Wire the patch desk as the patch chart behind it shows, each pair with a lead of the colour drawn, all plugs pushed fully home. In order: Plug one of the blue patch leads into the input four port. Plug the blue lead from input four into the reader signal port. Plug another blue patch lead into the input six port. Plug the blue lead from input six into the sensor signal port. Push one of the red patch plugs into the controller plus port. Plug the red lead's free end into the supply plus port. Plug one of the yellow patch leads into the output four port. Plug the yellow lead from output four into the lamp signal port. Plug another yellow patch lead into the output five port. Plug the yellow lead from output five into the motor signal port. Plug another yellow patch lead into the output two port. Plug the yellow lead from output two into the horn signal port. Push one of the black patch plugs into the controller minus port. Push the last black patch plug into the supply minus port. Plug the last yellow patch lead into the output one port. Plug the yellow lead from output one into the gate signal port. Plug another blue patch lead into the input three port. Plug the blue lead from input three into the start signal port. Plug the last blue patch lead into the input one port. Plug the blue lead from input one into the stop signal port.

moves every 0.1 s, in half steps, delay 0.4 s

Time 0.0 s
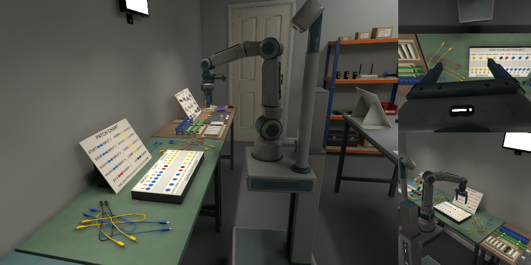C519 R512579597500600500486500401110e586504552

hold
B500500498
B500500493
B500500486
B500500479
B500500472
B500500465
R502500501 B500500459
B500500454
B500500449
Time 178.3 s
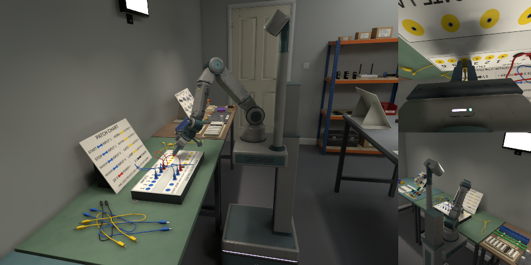C519 R457646579442581514477500403022e520525608

R502494501
R504488500
R507476499
R508468497
R513458498
R515450497500502500506
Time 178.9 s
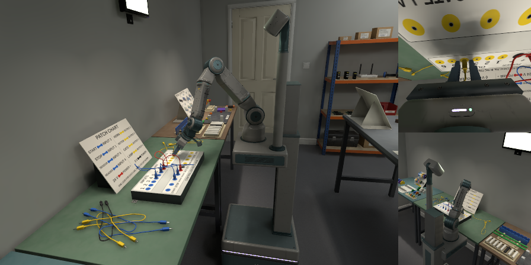C519 R457645579443581513478500402021e521524609

R510448498501500503500
R503450504503498506500
R491454527511496508500
R479458552520494508500
R471472573536486501500
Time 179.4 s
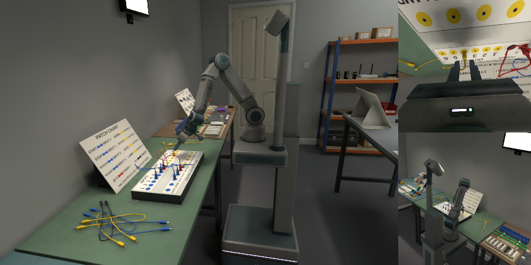C519 R460635578442581513477500403027e532517609

R467488580549478492500
R467500580555472486500
R469506581555468481500
R472508580555468477500
R470506579555470477500
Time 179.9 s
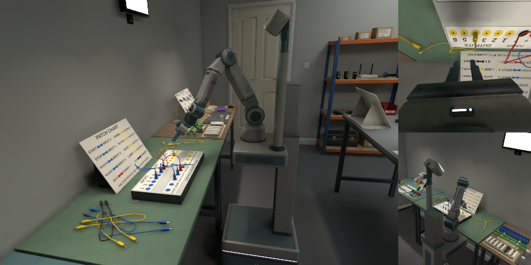C519 R455625590438575524486520403027e537514610

R469506576552470473500
R470506575551470472500
R472506575550470470500
R472508575549470467500
R470506575545470465500
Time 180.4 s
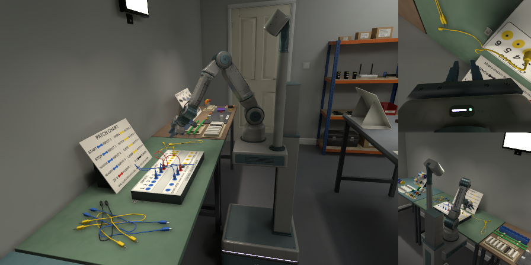C519 R447626612442569543520564426027e529518613

R472506575545472462500
R472506575543472462500
R473506574544472460500
R473510574543472457500
R472514571540472453500
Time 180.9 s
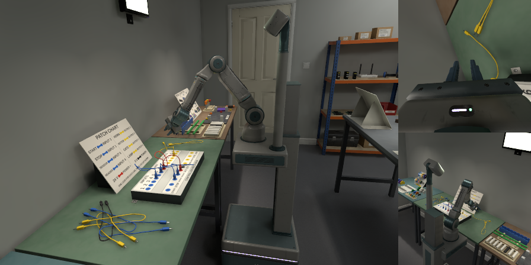C519 R439628632449563558558575469027e522524616

R474522567537472452500
R476532562535474451500e460542520
R480550551532474451500
R484568539528476451500
R492576520518482462500
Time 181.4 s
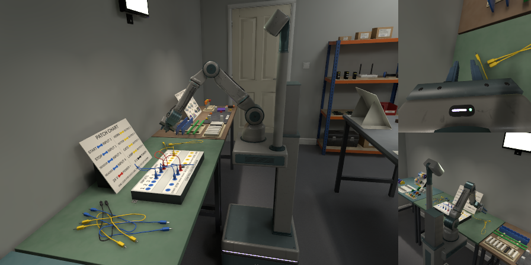C519 R431631652457558569587548513027e513532619

R496574507507490474500
R500558500503496486500
R500540500501498494500
R500520500
R502506501
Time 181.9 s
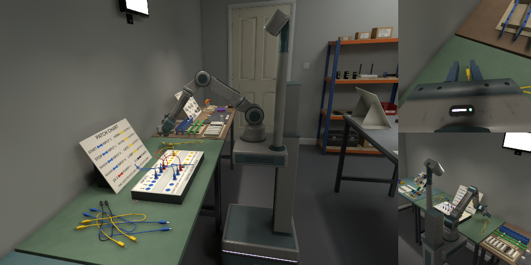C519 R427647662466557575592504538027e501547622

hold
hold
hold
R502504501498502499500
R502508501498504499500
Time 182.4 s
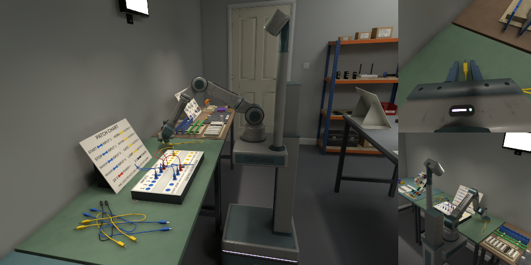C519 R427655662468558575592500540027e499550622

R500510500500504500500
R500510500
R500512500
R500512500
R500512500
R500510500
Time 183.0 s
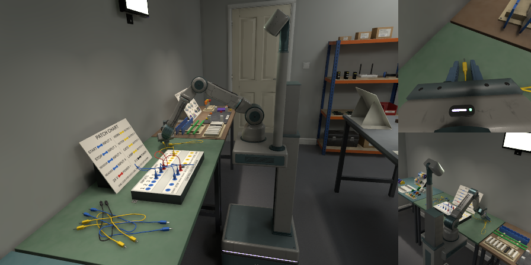C519 R427656662470559575593500537027e498552622

R500510500
R500512500
R502514501
R500500500
hold
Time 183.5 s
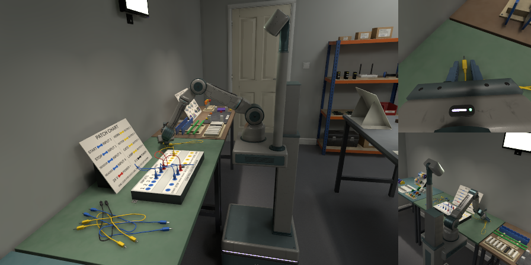C519 R427659662470559575593500537027e497554622

hold
hold
hold
hold
R502500501500500500473
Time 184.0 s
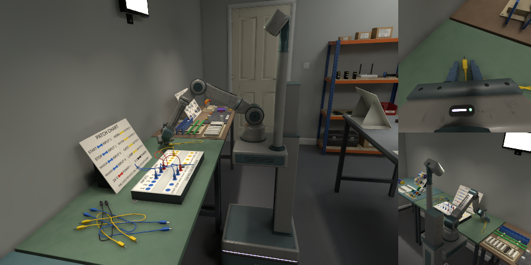C519 R427659662470559575593500537027e497554621

hold
hold
hold
hold
hold
R500482500501500503500
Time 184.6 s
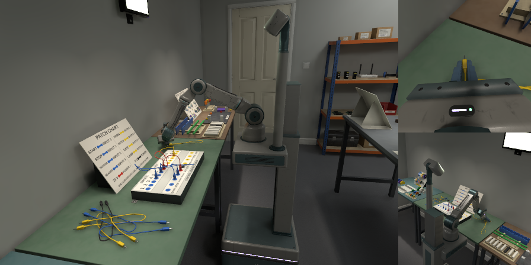C519 R427659662470559575593500537011e497554621

R500460500501500507500
R500426500499506515500
R500402500494512524500
R500392500488522536500
R500394500482530547500
R501404498480534551500
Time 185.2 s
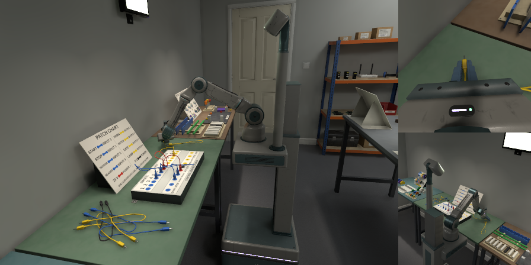C519 R427651662468557576593505536011e500548621

R505414494477532551500
R517424480474530550500e554448501
R528432463469530549500
R540450444464530547500
R550470431460528542500
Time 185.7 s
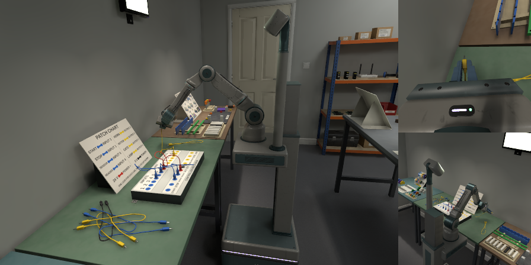C519 R428624662464555575587548508011e513532620

R553486429459528539500
R553498429457530538500
R553504429455532538500
R553504429455532535500
R552504430453532534500
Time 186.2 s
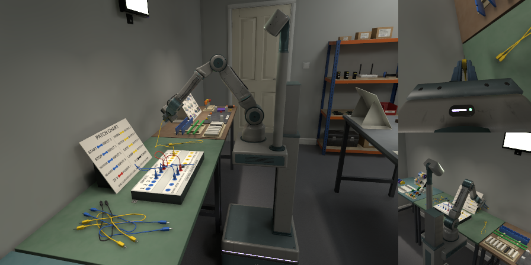C519 R439612647458562566557575466011e529519617

R551504432452532531500
R548504435453532529500
R547502437451532529500
R547504437450532526500
R549504437448534522500
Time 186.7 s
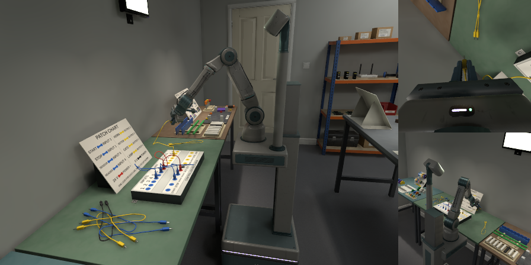C519 R453614628453572551516563424011e543511613

R546504438447534519500
R545502440445532519500
R546504438444534516500
R547508437444534511500
R550522431456530506500
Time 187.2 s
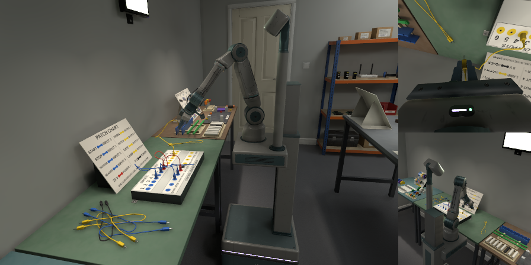C519 R466614610448580530477521405011e557506611

R552538430474524502500
R543560444504512497500
R528576463527500496500
R510574481532494494500
R504562493525494495500
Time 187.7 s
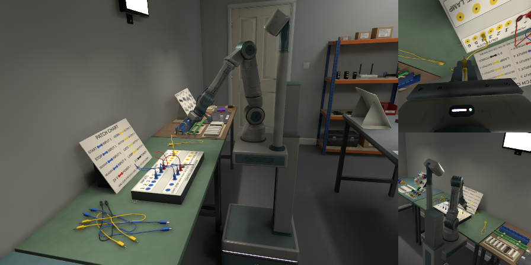C519 R479619593445583512451480415011e565505609

R502548501513496498500
R501538503
R500524500
R500512500
hold
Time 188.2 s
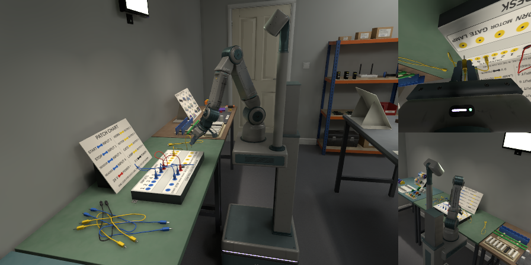C519 R483636588448581528453500412011e543512601

hold
hold
R500502500
R500506500
R500510500
R502510501
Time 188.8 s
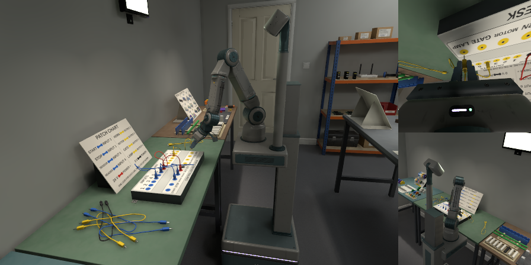C519 R483640588448581527453500412011e540513600

R502512501
R500512500
R500512500
R500512500
R502512501
